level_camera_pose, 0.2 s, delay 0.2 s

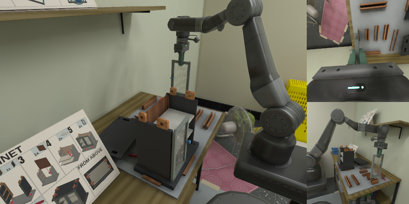R 163 322 1081, 0 100 0, -52 0 -85, 9. Base. Camera 614, -1 48 88, 100 2 0
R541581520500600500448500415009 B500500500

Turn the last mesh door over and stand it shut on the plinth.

R545577504502600498472499404000
